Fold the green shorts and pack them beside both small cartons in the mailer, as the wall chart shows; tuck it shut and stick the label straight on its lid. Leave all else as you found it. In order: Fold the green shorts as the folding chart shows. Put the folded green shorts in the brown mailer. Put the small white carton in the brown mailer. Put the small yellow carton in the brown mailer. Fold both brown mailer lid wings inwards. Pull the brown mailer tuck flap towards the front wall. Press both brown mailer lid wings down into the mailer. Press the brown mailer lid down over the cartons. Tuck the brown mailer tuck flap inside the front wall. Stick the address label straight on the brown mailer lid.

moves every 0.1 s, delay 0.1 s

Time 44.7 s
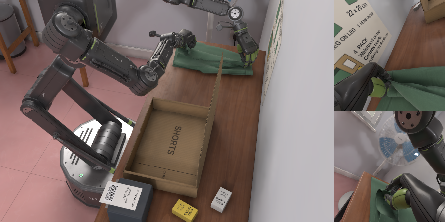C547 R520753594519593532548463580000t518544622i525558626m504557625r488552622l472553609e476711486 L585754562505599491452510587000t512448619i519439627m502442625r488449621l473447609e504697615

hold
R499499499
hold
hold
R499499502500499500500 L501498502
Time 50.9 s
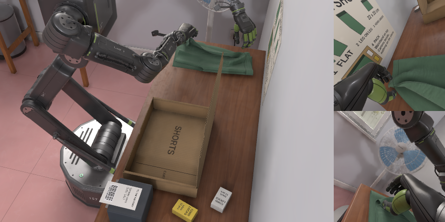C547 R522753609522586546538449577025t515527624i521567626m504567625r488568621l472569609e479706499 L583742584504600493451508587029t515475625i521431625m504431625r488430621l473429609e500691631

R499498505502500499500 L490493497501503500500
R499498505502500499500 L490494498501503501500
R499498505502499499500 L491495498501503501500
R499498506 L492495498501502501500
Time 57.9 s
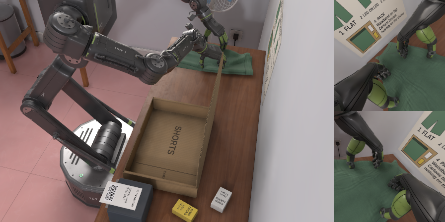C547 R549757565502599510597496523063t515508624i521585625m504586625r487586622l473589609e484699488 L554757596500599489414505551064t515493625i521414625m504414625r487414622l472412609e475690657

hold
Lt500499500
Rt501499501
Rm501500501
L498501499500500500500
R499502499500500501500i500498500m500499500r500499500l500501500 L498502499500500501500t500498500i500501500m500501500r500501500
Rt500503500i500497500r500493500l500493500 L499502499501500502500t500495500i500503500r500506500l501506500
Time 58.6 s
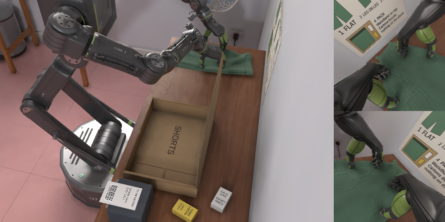C547 R549757565501599510597496523063t515508625i521585625m504586626r487586622l473589609e485699489 L554757596499599490414504551064t515493624i521414625m504414625r487414622l472412609e475690657

R499503499499500501500t500511499i500493500m500497499 L499502499501500502500t501487500i500507500m500504500
Rt501519498i500490500m500495500 L499501499501500501500t501479498i500510499m500506499r500505500l500505499
Rt501519498i500491500m500494500r500496500l500497499 Lt501482498i500509499m500506499r500504500l500503499
Rt500511499i500493500m500493500r500494500l500495500 Lt501490499i500506500m500507500r500506500l500505500
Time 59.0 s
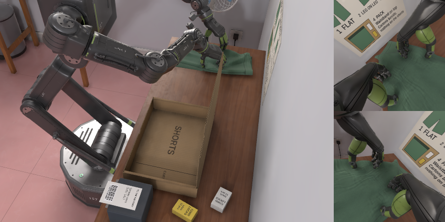C547 R549757565500600509597498523046t516519624i521577625m504583625r487580622l473582609e485698489 L554757596497600491414502551044t515479624i521423625m504418625r487420622l473419609e476690656

Rt500503500i500495500m500493500r500492500l500493500 L498501500t500499500i500504500m500507500r500508500l500507500
Rt500499500i500498500m500495500r500495500l500496500 Lt500502500i500501500m500505500r500505500l500504500
Rt499494501i500503500m500499501r500501500l500502500 Lt500507501i500497500m500500501r500498500l500498500
Rt499489501i500508500m500503501r500507500l500508500 Lt499511502i500493501m500496501r500492500l500492500
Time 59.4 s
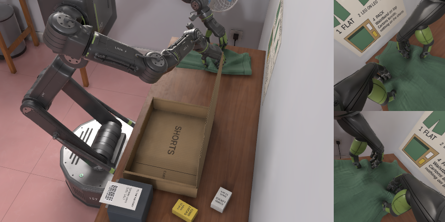C547 R549757565500600510597497523035t516524623i521572625m504577625r488574622l473575609e485698489 L555757596497600491414502551036t516475623i521427625m504423625r487427622l473425609e476690656

Rt499488501i500509500m500504500r500508500l500508500 Lt499512501i500492501r500492500l500492500
Rt500489500i500508500m500504500r500507500 Lt500510500m500496500
Rt500491500i500503500m500504500 Lt500509500m500496500
Rm500503501r500503500
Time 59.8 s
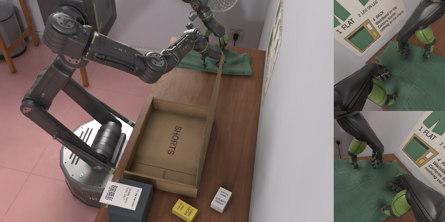C547 R549757565500600510597498523050t515515624i521581625m504580625r488582622l473583609e485698489 L554757596497600491414502551051t515485624i521419626m504420625r487419622l473416609e476690656

Rt499498500i500499500m500502501r500501500l500499500 Lt500502500i500501500m500499501r500501500l500501500
Rt500505500i500498500m500500501r500494500l500495500 Lt500495500i500502500r500506500l500506500
Rt500513499i500495500m500498500r500493500 Lt500488499i500505499m500502500
Rt501520498i500491500m500496500 Lt501482498i500508499m500504500
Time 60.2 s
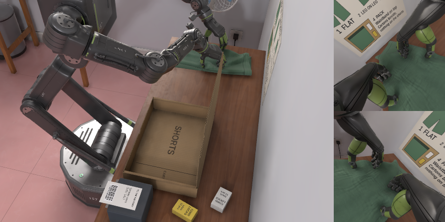C547 R549757565500600509597498523050t516515624i521580625m504580625r488579622l473580609e485698489 L554757596497600491414502551049t515484624i521421625m504419625r487423622l473421609e476690656

Rt501520497i500491499m500495499r500496500l500498500 Lt501484497i500508499m500505499r500502500l500502500
Rt501518496i500490498m500493499r500495500l500496500 Lt501486497i500508499m500507499r500504500l500504500
Rt500508499i500493499m500493500r500494500l500494500 Lt500495500i500504500m500506500r500505500l500505500
Rt499501501i500497500r500494500l500494500 Lt500499501m500505500r500505500l500505500
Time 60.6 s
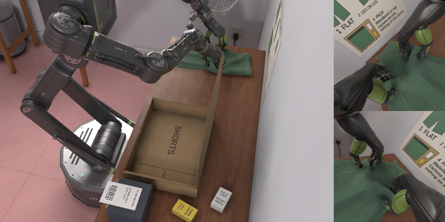C547 R549757565500600509597498523023t517535621i521570624m504576624r488575622l473576609e485698489 L555757596497600491414502551026t516468622i521430624m504424624r487426622l473424609e476690656

Rt499496502m500496501r500494500l500495500 Lt499503501r500505500l500505500
Rt499495502m500496501r500494500l500495500 Lt499503501m500503500r500504500l500504500
Rt499495501 Lt499504501r500503500l500503500
Ri500501501r500496500l500497500 Lt500504501i500499500
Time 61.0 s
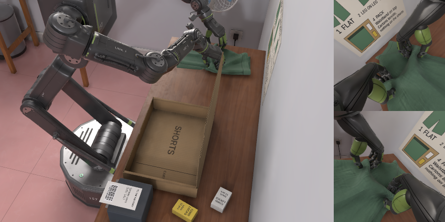C547 R549757565501600510597497523023t516532623i521568624m504572625r488568622l472569609e485698489 L554757596497600491414502551026t516470623i521430625m504427624r487432622l472430609e476690656

R498502498t500497501 Lm500502501l500501500
Rt500497501 Lt500503501r500501500
hold
Rr500498499l500499500
Li500500501r500501500l500501500
hold
Rt499497500l500501500 Lt500502500
Rt499496500i500501500m500499500r500503500l500504500 Lt500503500i500499500r500497500l500497500
Rt499494501i500502500m499500500r500506500l500506500 Lt500504500m500501500r500495500l500495500
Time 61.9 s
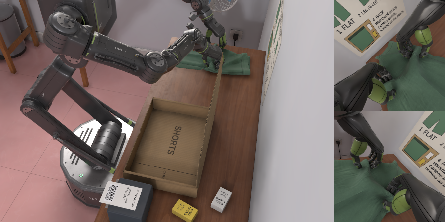C547 R549757565500600510597497524028t515527624i521569625m504571625r488566621l472568609e485698489 L555757596497600491414502551031t515474624i521430626m504428625r487433622l472432609e476690656

Rt500498501i500499500m500499500r500503500l500503500 Lt500501501i500502500r500498500l500497500
Rt500501500m500499500r500497500l500497500 Lt500497500r500503500l500503500
Rt501507499i500496500m500498500 Lt500490498i500506499m500503499
Rt501511497i500494499m500496499 Lt501484496i500509498m500506499r500504500l500504500
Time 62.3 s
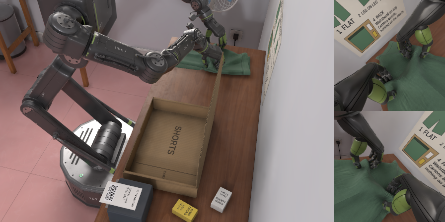C547 R549757565500600510597497523028t515527624i521568625m504572625r488567621l472568609e485698489 L554757596497600491414502551028t515473624i521432625m504428625r487433622l472431609e476690656

Rt501510498 Lt501488497i500507498m500505499
Rt501515496i500492498m500494499r500498500l500499500 Lt501484495i500508498m500507499r500502500l500502500
R499502498500501501500t501516495i499491498m500493499l500498500 Lt501487496i500508498m500507499r500502500l500503500
Rt502523490i499486496m500491498r500498500 Lt502480491i499513496m500509498r500502500
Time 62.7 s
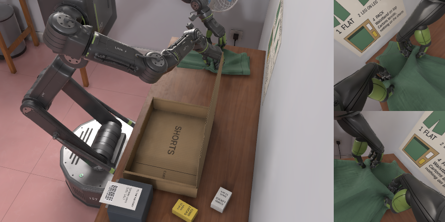C547 R549757565500600510597498523009t516540621i521562624m504566624r488565621l472567609e485698489 L554757596497600491414502551008t517459621i521438624m504433625r487436622l472434609e476690656

Rt502521490i499486495m500492498r500497500l500497500 Lt502481491i499513495m500509497r500503500l500503500
Rt502519491i499485495m500493498r500496500l500497500 Lt502481491i499515495m500508498r500504500
Rt502520490i499484494m500493498r500496500l500497500 Lt502480490i499516494m500508497l500502500
Rt502521490m500493498r500496500l500497500 Lt502479489i499517494m500508497l500502500
Rt503522489i500483494m500492498r500496500 Lt502478489i499518494m500509497r500503499l500502500
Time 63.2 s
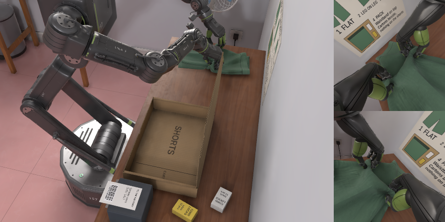C547 R549757565500599510597498523003t516544620i520562624m504563624r487561622l472562609e485698489 L554757596497599490414502551004t517456620i520438624m504436624r487439622l472438609e476690656

Ri500482494l501498500
Rt503522488m500491497r500496499 Lm500509497l501502500
Rt502523488i499481493l500498500 Lt502477488i500519493m500510497r500503500
R498502497m501491497 Ll500502500
Ri498481493r500498500 Li500520493r500503500
Rt502524487r500498500l500499500 Lt502476487m501510496r501503499l500501500
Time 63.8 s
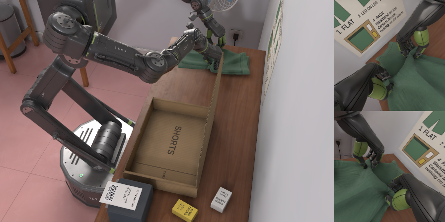C547 R549757565500599510597498523002t517544621i522561625m505562625r487558622l472559609e485698489 L554757596497599490414502551003t517457621i520439625m504438625r487441622l472441609e476690656

Ri498480492m500490496r500498500 Lr501503499l500501500
Lt502475487i499520492l500501500
R499501497l500499500 L498501502m500510496r500503499l500501500
R499499497 L498498502
R499496497 L499495502i501521492
R499492498 L499492502t503475487r500503500l500501500
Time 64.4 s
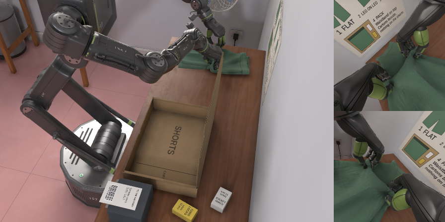C547 R549757565500600510597498523002t517544621i522561625m504561625r487557622l472558609e485698489 L554757596497599490414502551002t516456621i519439625m504439625r487443622l472443609e476690656

R499489498r500499500e504492498 L499489501
R499486498 L499486501t501474486m501509496
R499485498t502525487 L499485500l500501500
R499484499 L499484499t501473486
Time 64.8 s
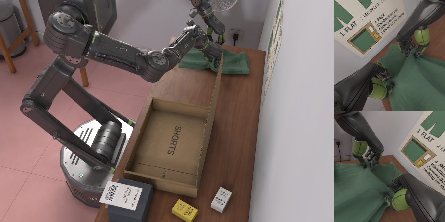C547 R549752565499600510597498523002t517544621i522561625m504561625r487556622l472557609e486695488 L554752596497600491414502551002t519457622i524440626m504440624r487445622l472444609e476688657

R499484499i498479492 L499483500i496521491r500501499
R499484499r500499500 L499483500m500509496
R499484499m500490496l500499500 L499484499i497522491m500510496r500501500
R498485498t503526486r500498500 L499485500
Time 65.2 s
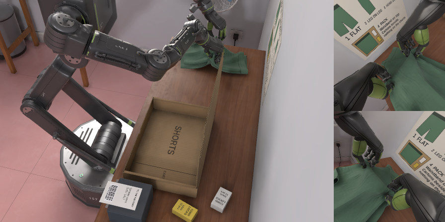C547 R549746565499600510597498523002t517544621i522561626m504561625r487556622l472557609e487693487 L554746596496600491414502551001t518456622i520439626m504441624r487446621l472444609e475686658

R498486499 L499486500i500523491r500501500
R499488499i498478491m501490496e504489500 L499487500t502473485l500501500
R499489499m501489496e505487499 L499489500
R499491499e504489499 L499491500
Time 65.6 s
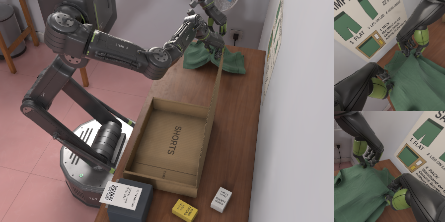C547 R549740565500600510597498523002t516544621i520562626m504561625r487555622l472557609e489689485 L554740596496600491414502551000t518456622i516439626m504442624r487446622l472445609e475683659

R499494498e503492500 L499494500r500501500
Rr500499499l501499500
L499498500
hold
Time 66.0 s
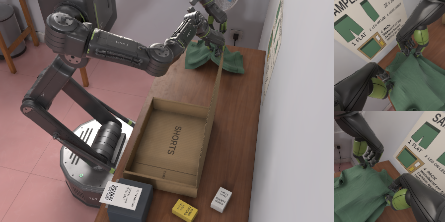C547 R549738565499600510597498523001t516544622i518562626m504560625r487554622l473556609e490687485 L554738596496600491414502551000t517456622i516439626m504442624r487447622l472445609e475683659

hold
R499496498 L499496500
R499493498 L499493500
R499491498 L499490500
R499490498 L499489500
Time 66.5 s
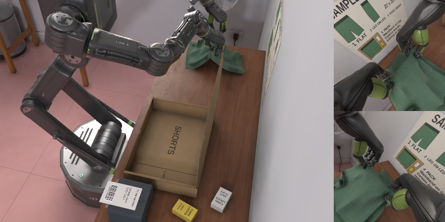C547 R549737565499600510597498523001t516544622i518562626m504560625r487554621l473556609e490686485 L554737596496600491414502551000t517456622i516439626m504442624r487447622l472445609e475682660

R499489498 L499489500
R498488499 L499488500
R498487498 L499486500
R499486498 L499486500
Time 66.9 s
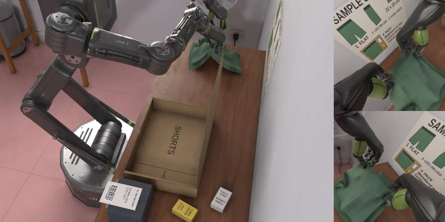C547 R549733565499600510597498523001t516544622i518561626m504560625r487554621l473556609e491684485 L554733596496600491414502551000t517456622i516439626m504442624r487447622l472445609e475681660

R499485498 L498485500
R498484498e504484499 L498484500e501492502
R498483498e505479498 L499483500
R498483498e504483499 L498483500
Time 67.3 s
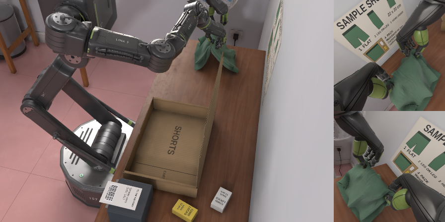C547 R549726565500600510597498523001t516544622i518562626m504560625r487554621l473556609e492678483 L554726596497600491414502551000t517456622i516439626m504442624r487447622l472445609e476678661

R498483498 L498483500
R497483498 L498482500
R497481498 L497481499
R497482498e502484499 L497481499
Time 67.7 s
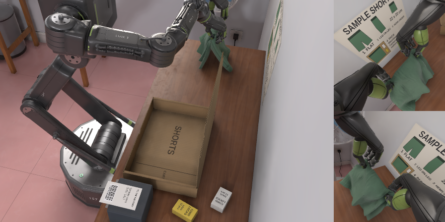C547 R548719564500600510597498523001t516544622i518562626m504560625r487554621l473556609e493673482 L553719596496600491414502551000t517456622i516439626m504442624r487447622l472445609e476676661

R497481497e503478499 L497481499
R497481497e502482499 L497481499
R495481495e501487497 L495480496
R493480492499500499500 L493479493500500499500
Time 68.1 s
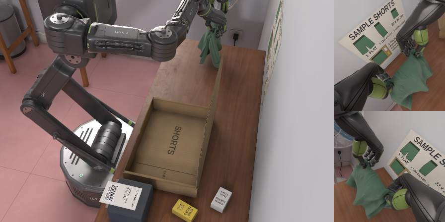C547 R547712564500600510597498523001t516544622i518562626m504560626r487554621l473556609e494667481 L552712595496600491414502551000t517456622i516439626m504442624r487447622l472445609e476675661

R490479488499500498500 L491479490500500498500
R488479486500501498500 L489480488500500497500
R487481483500501497500 L488481485500501497500
R486483482499501497500 L487482484500501497500
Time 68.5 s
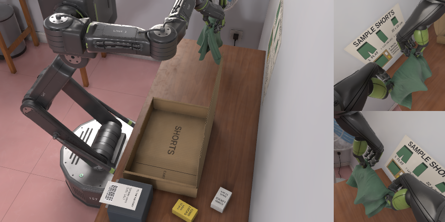C547 R543703559503600509597495522001t516544622i518562626m504560626r487554621l473556609e493662474 L548703591500600491414505552000t517456622i516439626m504442624r487447622l472445609e477673661

R486485482499501498500 L487485483499500497500
R487487482499501498500 L488487483499500497500
R487490481499501498500 L489490482500501498500
R487492481499500498500 L489491482500501498500i504523491
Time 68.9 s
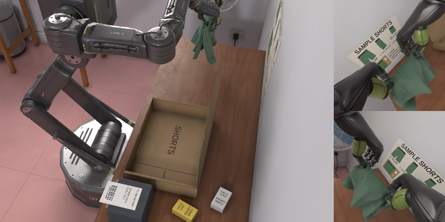C547 R539697553506599509597492521001t516544622i518562626m504560626r487554621l473556609e492660468 L544697584503599489415508552000t518456622i516439626m504442624r487447622l472445609e478673661

R488493480500500498500e494493481 L489492481500500498500
R488493480500501498500e494496482 L488492481500500498500m501509496
R487493480499501498500e494502483 L488493480500501498500
R488493480499501498500e494504484 L489494480500501498500r500501500
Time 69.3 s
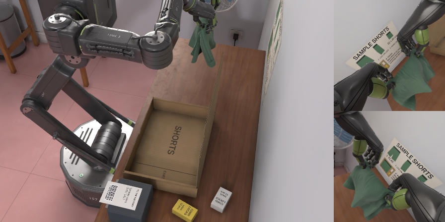C547 R533694543510599508597488520001t516544622i518562626m504560626r487554621l473556609e489658458 L539694575507599489416511553001t522457622i526440626m504442625r487447622l472445609e483674657

R488494479500500498500e492501483 L489494479500500498500
R488494479500500498500 L489494479499500497500t498472485
R488495479 L488495479l500501500
R489494480499501498500 L489494480500501498500
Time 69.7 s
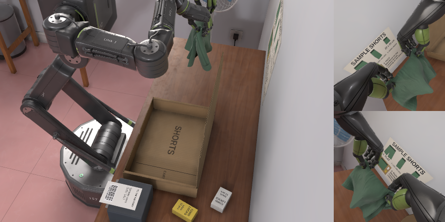C547 R529692534513599507597485520001t516544622i518562626m504560626r487554621l473556609e485659449 L535692566510599488417515553001t522457622i526440626m504442625r487448622l472445609e489676652

R489496480 L490496480500501498500t498471484
R489497480499500499500 L490497480
R490497480500500498500 L490496481500500498500
R490497480 L491496481
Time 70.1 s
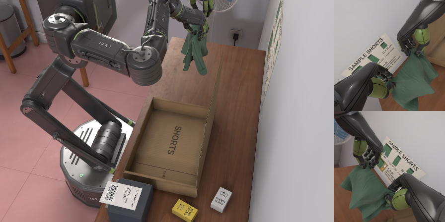C547 R525691526516599506597483520001t516544622i518562626m504560626r487554621l473556609e480659441 L531691557512599488418517554001t522457622i526440626m504442625r487448622l472446609e495677645

R490497481500501499500 L491497482500501499500
R491498483499501499500 L491498483500501498500
R492498484 L492498485e510499487
R492498485499500499500 L493498486499500499500
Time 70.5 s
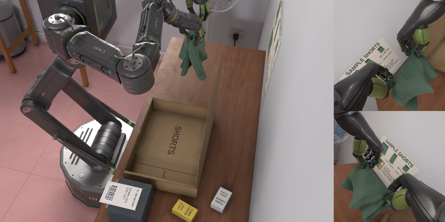C547 R521690518518598506596481519001t516544622i518562626m504560626r487554621l473556609e475659434 L527690550514598488419519555001t522457622i526440626m504442625r487448622l472446609e500678639

R493498486 L494498487499500499500
R493499487500500499500 L493499488500500499500
R494499489500501499500 L494499489
R495499490 L495499491500500499500
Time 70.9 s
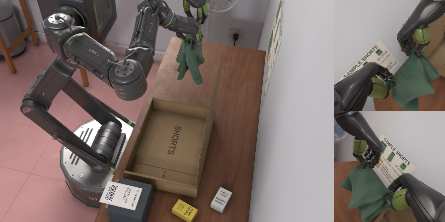C547 R518690512520598506596480519001t516544622i518562626m504560626r487554621l473556609e470660429 L525690544516598487419520555001t522457622i526440626m504442625r487448622l472446609e503679633

Re495498495 L497499495
hold
R499498500
hold
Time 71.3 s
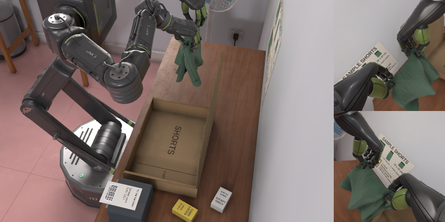C547 R518690510520598506596480518001t516544622i518562626m504560626r487554621l473556609e469659428 L524690542516598487419521555001t522457622i526440626m504442625r487448622l472446609e504679632

hold
hold
hold
hold
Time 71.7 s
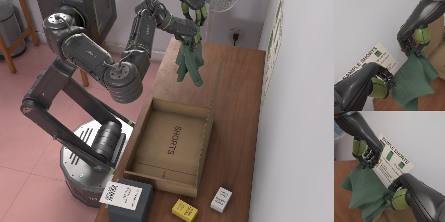C547 R518690510520598506596480518001t516544622i518562626m504560626r487554621l473556609e469659428 L524690542516598487419521555001t522457622i526440626m504442625r487448622l472446609e504679632

hold
hold
hold
B500497500
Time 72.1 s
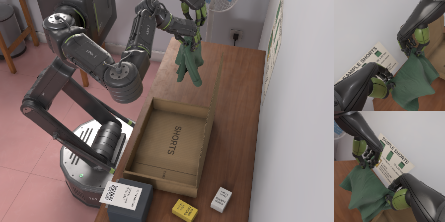C547 R518690510520598506596480518001t516544622i518562626m504560626r487554621l473556609e469659428 L524690542516598487419521555001t522457622i526440626m504442625r487448622l472446609e504679632

B499488499
R498499498500500499500 B498476497
R497499495 B497465495
B497456494
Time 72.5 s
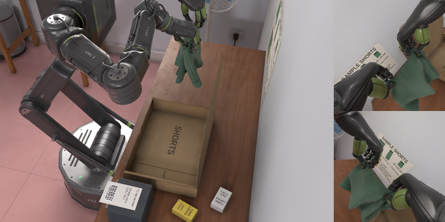C547 R517690506520598505596479518001t516544622i518562626m504560626r487554621l473556609e467659422 L523690538516598486419521555001t522457622i526440626m504442625r487448622l472446609e503679626

B496448494
B496443494
B496441493
B496442493
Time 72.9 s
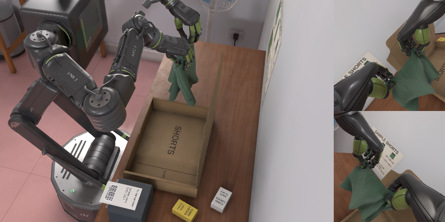C547 R508690478521598505596479516001t516544622i518562626m504560626r487554621l473556609e456660394 L516690509516598486420521557001t522457622i526440626m504442625r487448622l472446609e497679596

B495445493
B496449494
B497456495
B497465496
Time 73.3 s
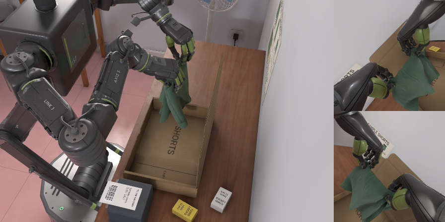C547 R500690453521598505597479514001t516544622i518562626m504560626r487554621l473556609e447659371 L508690484516598486421521558001t522457622i526440626m504442625r487448622l472446609e492679573

B498476497
B499487498
hold
hold
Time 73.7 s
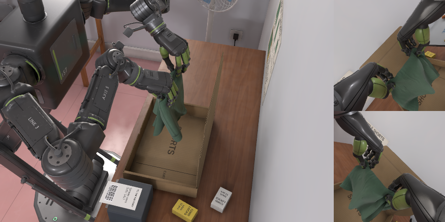C547 R497690443521598505597479513001t516544622i518562626m504560626r487554621l473556609e444659365 L505690474516598486422521559001t522457622i526440626m504442625r487448622l472446609e489679566

hold
hold
hold
hold
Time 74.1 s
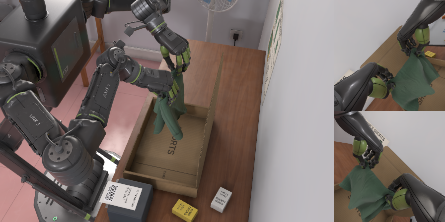C547 R497690444521598504597479513001t516544622i518562626m504560626r487554621l473556609e444660364 L505690476515598486422521559001t522457622i526440626m504442625r487448622l472446609e490679566

hold
hold
hold
hold
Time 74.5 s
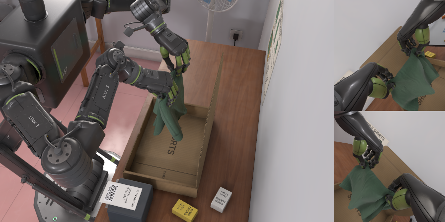C547 R497690444521598504597479513001t516544622i518562626m504560626r487554621l473556609e444660364 L505690475515598486422521559001t522457622i526440626m504442625r487448622l472446609e490679566

L499499500
hold
R499499500
R500501499500500498500 L500501500500500498500
R501503499499500496500 L501502499499500496500
R501504498498500496500 L501504499499500495500
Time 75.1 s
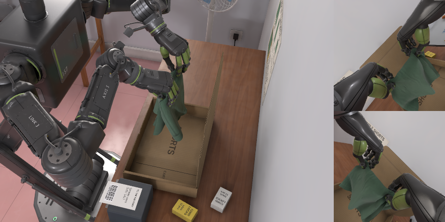C547 R497690443523597504596477513001t516544622i518562626m504560626r487554621l473556609e443661364 L506690475517597486422522559001t522457622i526440626m504442625r487448622l472446609e490680566

R502504497498500495500 L502505499499500495500
R503506497499500494500t504526486 L503506498498500494500
R503507497499500493500 L504507498498500493500
R504508496498500493500 L505508498498500493500
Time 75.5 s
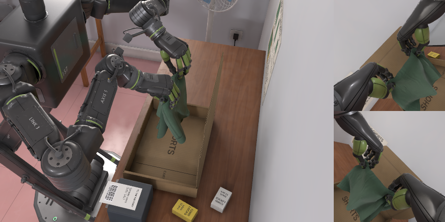C547 R499693443529596502595471514001t516545621i518562626m504560626r487554621l473556609e442663363 L507693474524596484424529558001t522457622i526440626m504442625r487448622l472446609e488682567

R504509496498500492500 L505509498498500492500
R505510496498501492500i502477491r500499500 L505510498498500492500
R505510496498501492500 L506511497498500492500
R506511496498500492500t503526486 L507512497498500491500
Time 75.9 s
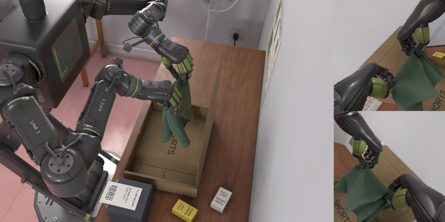C547 R502697441540592500591461515001t517545621i520562626m504561626r487554621l473556609e441668363 L510697473535592481428539558001t522456622i526440626m504442625r487448622l472446609e486686569

R506512497497500492500m501489495 L507512497498500491500
R507512497497500492500t500527485l500499500 L507512497498500492500
R507513497498500492500e496511499 L507513497498500492500
R507513496499500492500 L507513497498500493500
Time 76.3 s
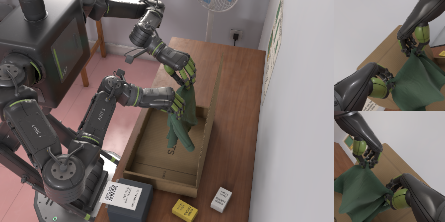C547 R506703439552585496585449517001t520545622i527561626m505560626r487553621l473555609e439675362 L515703471547585478435551556000t522456622i526440626m504442625r487448622l472446609e481694570

R507513497499500493500 L507513497498500493500
R507512497498500494500 L507512497498500493500
R507512497498500494500 L507512498498500494500
R507511498499500494500 L507511498498500495500
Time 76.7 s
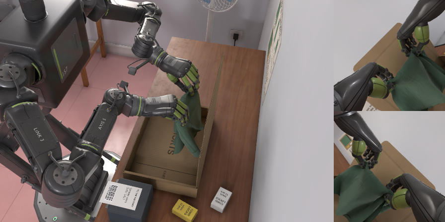C547 R510709437560579494579441518001t520545622i527561626m505560626r487553621l473555609e437681363 L519709470556579476440559555000t522456622i526439626m504442625r487448622l472446609e478699571

R506510498499500495500 L506510498498500495500
R505509498499500496500 L505509498499500496500
R504508498499500497500 L504508499499500496500e497503500
R503506499499500497500 L503506499499500497500
